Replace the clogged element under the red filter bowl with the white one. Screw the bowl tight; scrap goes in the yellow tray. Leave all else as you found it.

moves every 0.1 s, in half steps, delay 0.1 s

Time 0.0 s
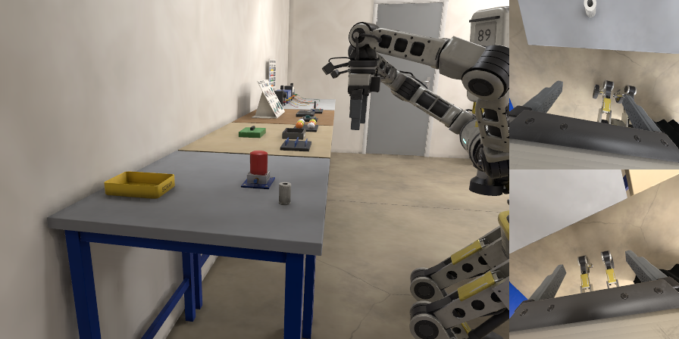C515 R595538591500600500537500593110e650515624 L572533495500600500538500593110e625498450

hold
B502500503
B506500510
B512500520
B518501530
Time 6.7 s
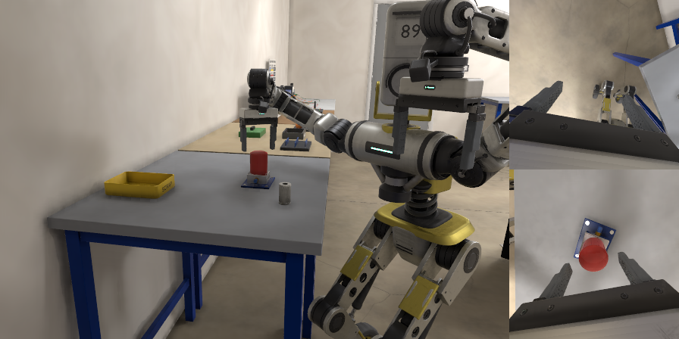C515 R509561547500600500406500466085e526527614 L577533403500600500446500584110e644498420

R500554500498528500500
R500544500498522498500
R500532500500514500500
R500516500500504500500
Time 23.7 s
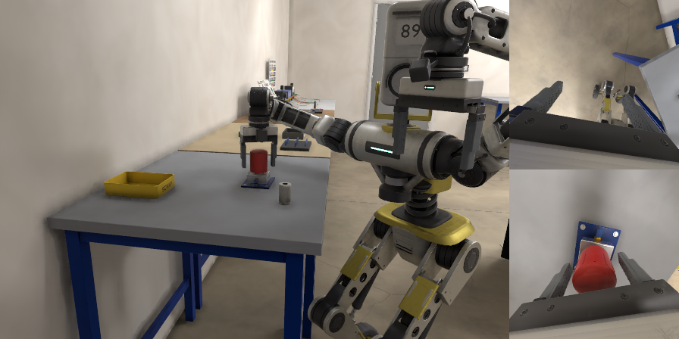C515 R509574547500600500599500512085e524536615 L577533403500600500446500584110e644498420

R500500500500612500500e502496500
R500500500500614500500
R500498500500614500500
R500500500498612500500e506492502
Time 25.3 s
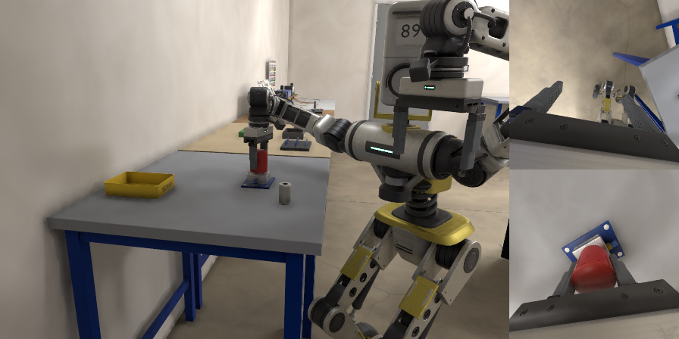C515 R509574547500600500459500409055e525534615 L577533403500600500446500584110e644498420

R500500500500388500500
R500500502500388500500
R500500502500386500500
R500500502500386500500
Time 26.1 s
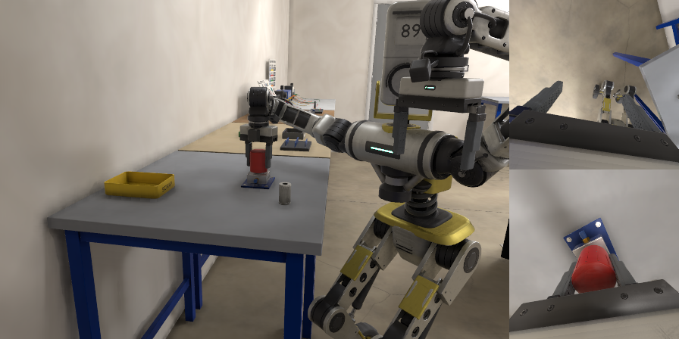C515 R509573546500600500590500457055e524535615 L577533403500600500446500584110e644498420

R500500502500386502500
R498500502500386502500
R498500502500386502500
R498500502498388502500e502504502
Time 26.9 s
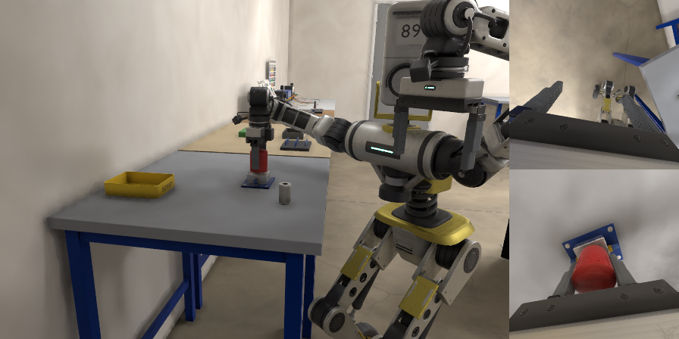C515 R509573547500600501524499597055e524536615 L577533403500600500446500584110e644498420

R498494500498388500500
R498492500498386500500
R498494500500394500500
R500498500500434500500
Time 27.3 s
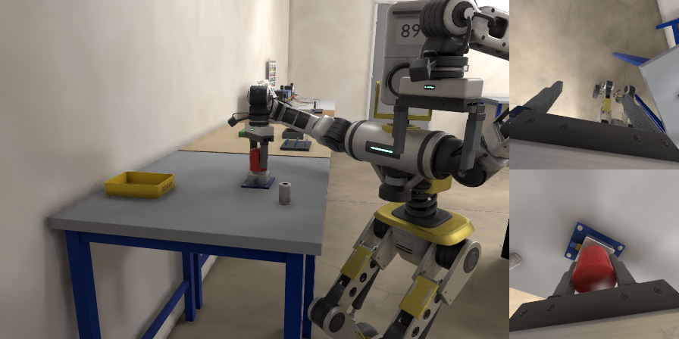C515 R509572547500600500445500583055e524537615 L577533403500600500446500584110e644498420

R500500500500474500500
hold
hold
R500484500
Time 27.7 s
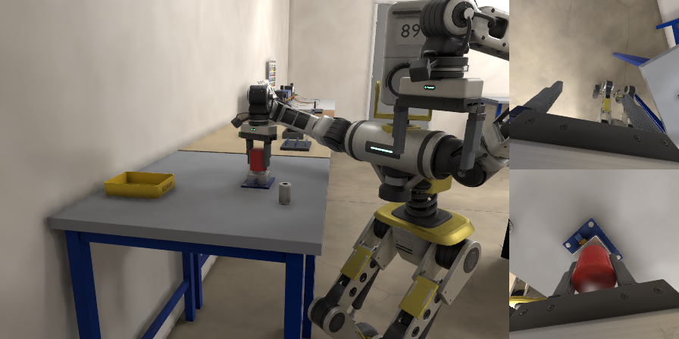C515 R509572547500600500422500563055e523537615 L577533403500600500446500584110e644498420

R500466500
R502442500500502500500e501470490
R500428502500504500500
R488428505500510500500
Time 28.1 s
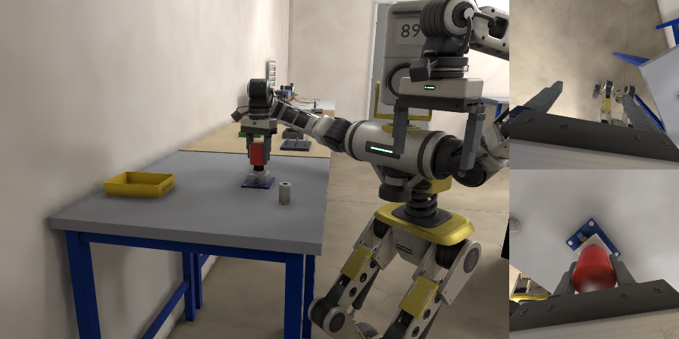C515 R509565547500600500423500563055e523534613 L577533403500600500446500584110e644498420

R471442512500518500500
R446466526500522500500
R427490537500524500500
R417514543502524500500
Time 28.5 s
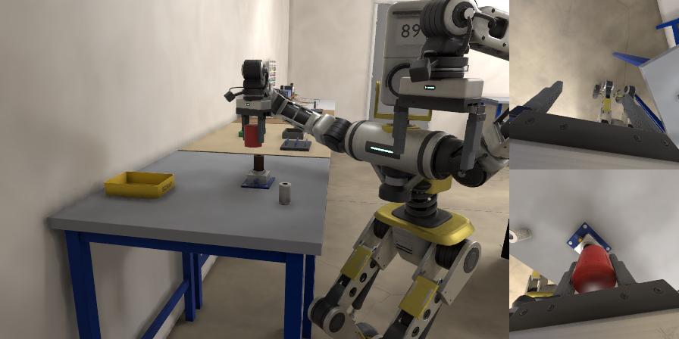C515 R503553550500600500430500572055e523530611 L577533403500600500446500584110e644498420

R417530543502524502500
R432550533500524502500e503518510
R450564525500524502500
R469556516500518502500
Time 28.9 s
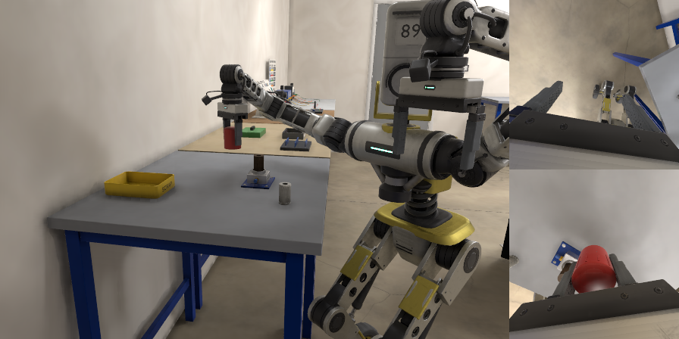C515 R487559558501600500444501583055e523534613 L577533403500600500446500584110e644498420

R483540509500512500500
R494520504
R500508500
hold
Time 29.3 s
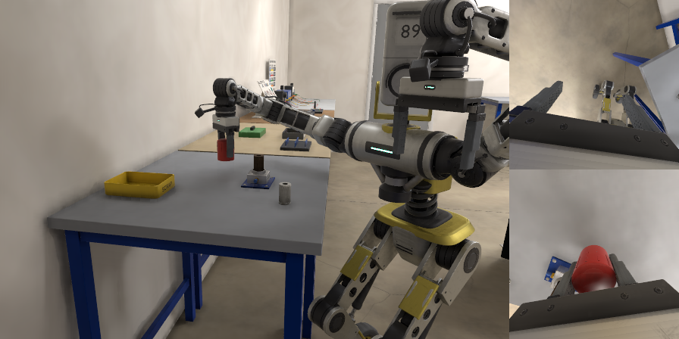C515 R482568560500600500453500588055e523537614 L577533403500600500446500584110e644498420

hold
R500510500
R500526500
R500544500
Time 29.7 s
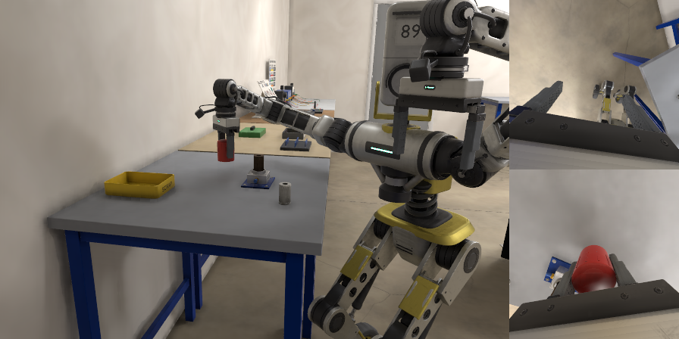C515 R482569560500600500452500588055e523537615 L577533403500600500446500584110e644498420

R500556500
R500556500500502500500
R500546500
R500534500
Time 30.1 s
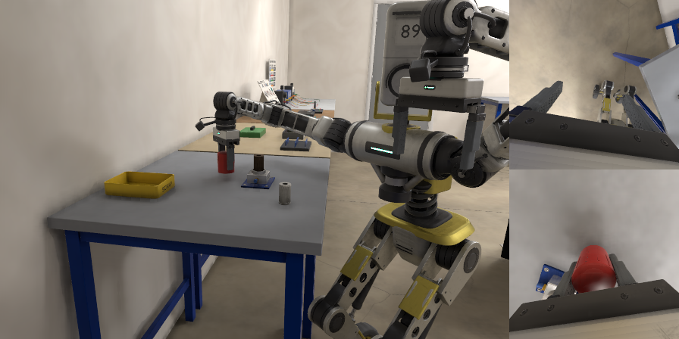C515 R482579560500600500453500588055e524541616 L577533403500600500446500584110e644498420

R500524500
R500512500
hold
hold
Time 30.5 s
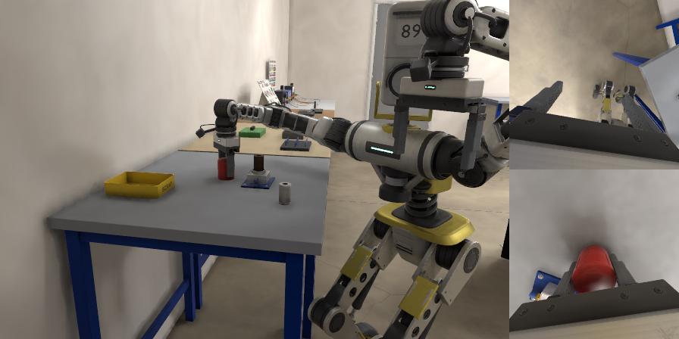C515 R482584560500600500453500588055e524542617 L577533403500600500446500584110e644498420

R500508500500500500521
hold
hold
hold
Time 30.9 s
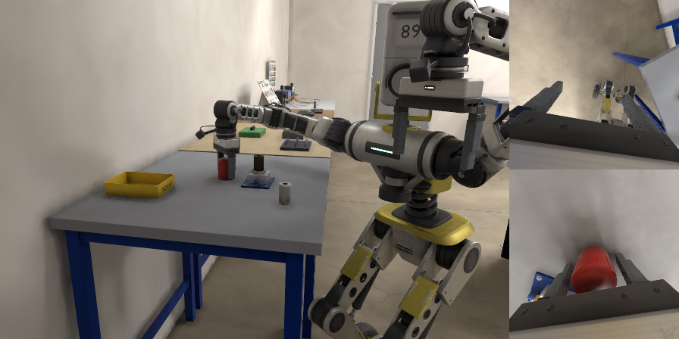C515 R482585560500600501453499588076e524543617 L577533403500600500446500584110e644499420

R500488500
R500472500
R500450500
R500426500e495474490
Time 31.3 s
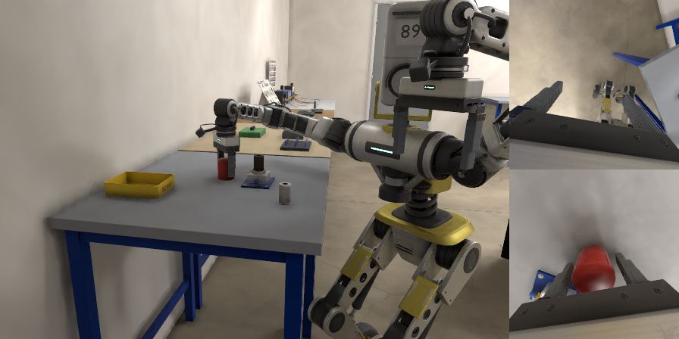C515 R482582560500600500453500588076e524542617 L577533403500600500446500584110e644498420

R502416498498502502488e497470490
R506420494495508508500e502474496
R519438487493516516500
R540458477491522521500
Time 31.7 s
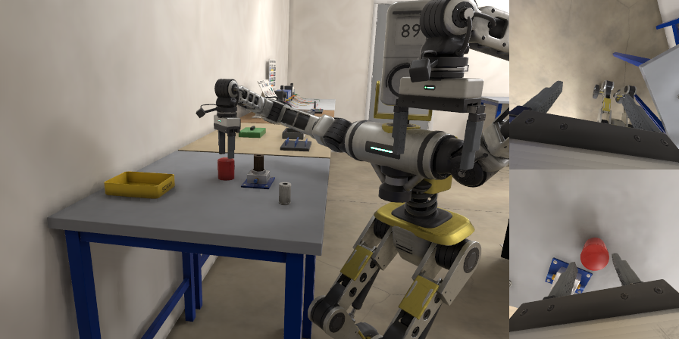C515 R483566560497600498455500590064e524537615 L577533403500600500446500584110e644498420

R554478468490526523500
R558492466492526524500
R560500466492526524500
R560502466492526524500
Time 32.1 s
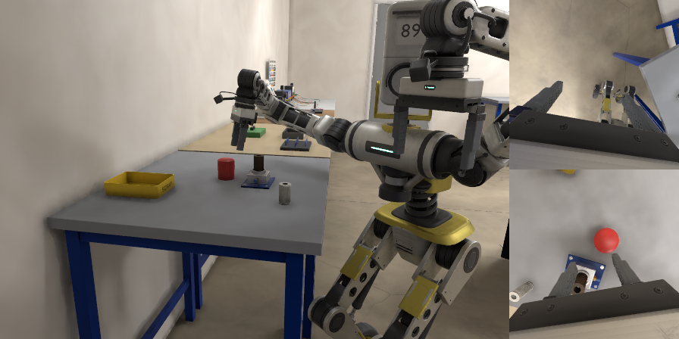C515 R491560554482598495470500595064e526537618 L577533403500600500446500584110e644498420

R554504470495522522500
R546502475497518518500
R531502484497512510500
hold
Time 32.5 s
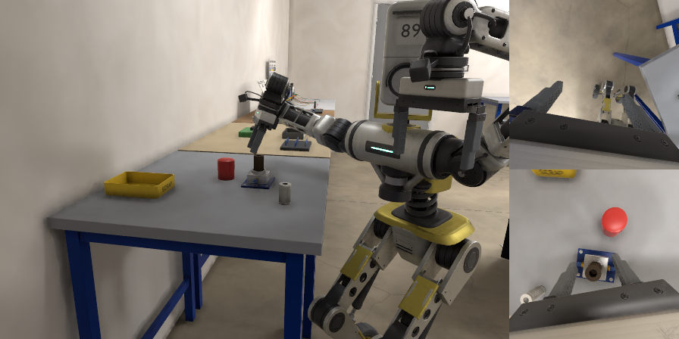C515 R504560547462593496488500599064e526535617 L577533403500600500446500584110e644498420

hold
hold
R500514500
R500528500
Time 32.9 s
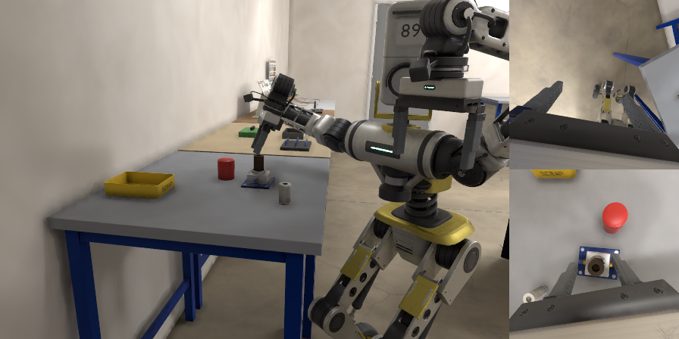C515 R506560546461592496491500600064e526535616 L577533403500600500446500584110e644498420

R500544500
R500552500
R500546500
R500532500
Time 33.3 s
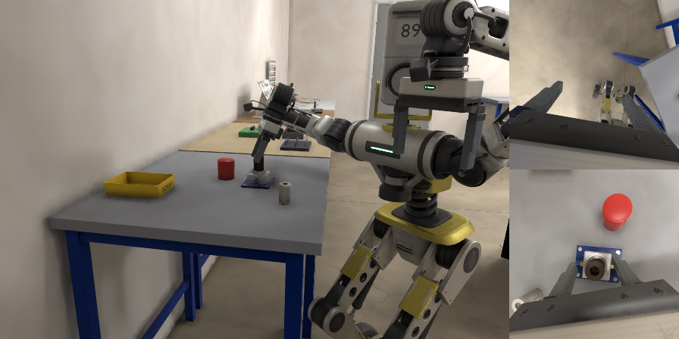C515 R506569546461592496491500600064e526538618 L577533403500600500446500584110e644498420

R500518500
hold
hold
R500498500500500500461
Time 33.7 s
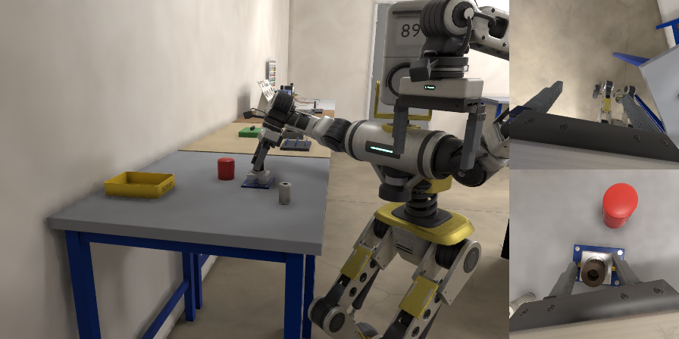C515 R506574546461592496490500600064e527540619 L577533403500600500446500584110e644498420

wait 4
R500500500500500500492
hold
hold
R500482500
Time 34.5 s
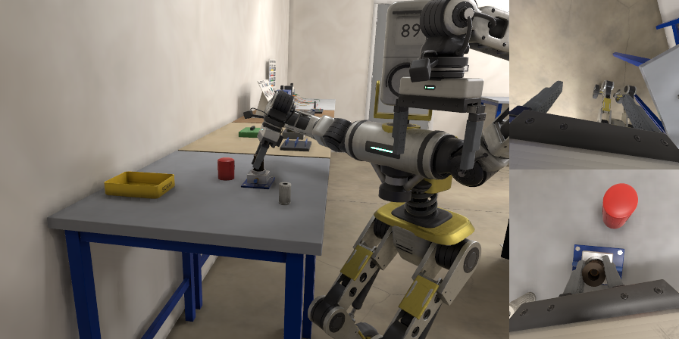C515 R506573546461592496490500600031e527540619 L577533403500600500446500584110e644498420

R500462500e500478494
R498440500
R492426497
R464438492
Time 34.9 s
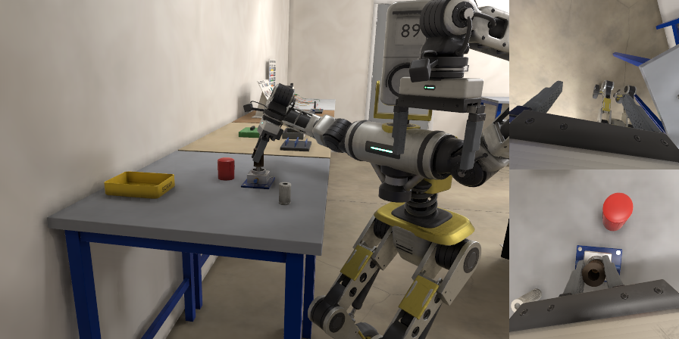C515 R506566546461592496490501600031e526537618 L577533403500600500446500584110e644498420

R435460482
R411486476
R400502471e480482469
R394512471e478482464
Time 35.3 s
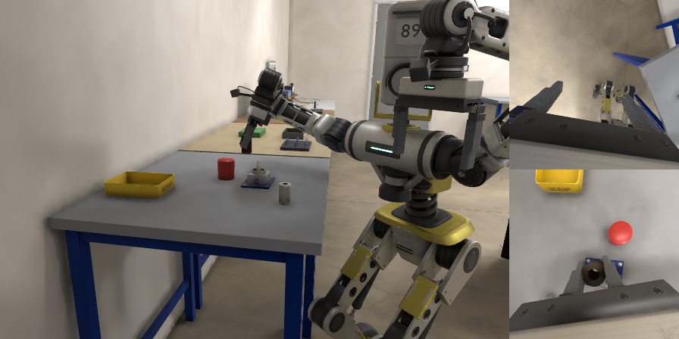C515 R494557543462592496490500600031e523531612 L577533403500600500446500584110e644498420

R392514471e475484458
R392516471e473486454
R392516471
R392514471
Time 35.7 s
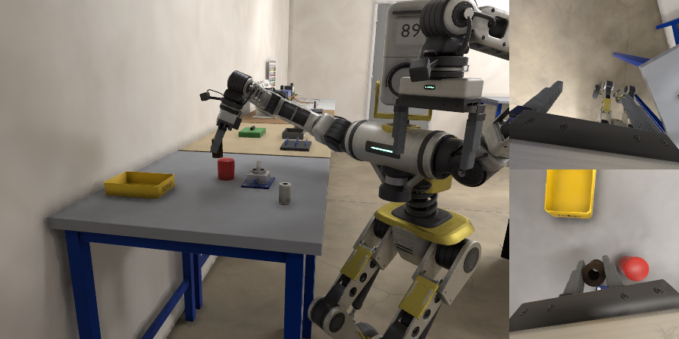C515 R471559537462593496491500600031e518527604 L577533403500600500446500584110e644498420

R392514471
R392514471
R392516471
R398514471
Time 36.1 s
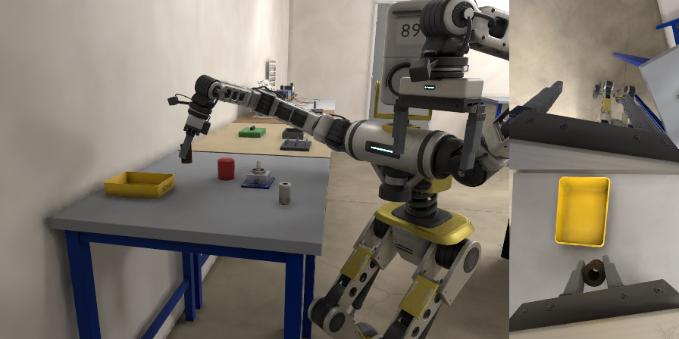C515 R448562531462593496491500600031e511526590 L577533403500600500446500584110e644498419

R406512474502500504500
R425510479
R447508484
R472504492
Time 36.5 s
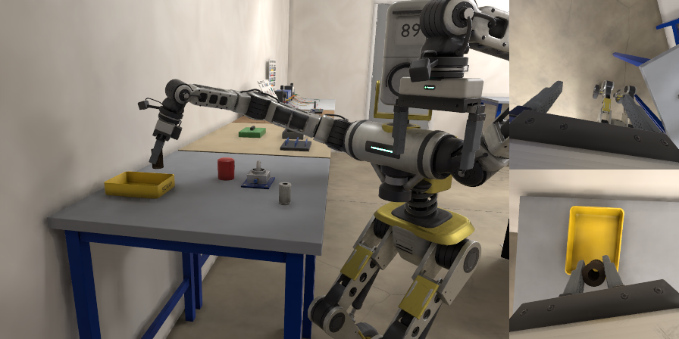C515 R429565526462592497491500600031e506528570 L577533403500600500446500584110e644498419

R490502497
hold
hold
R500512500
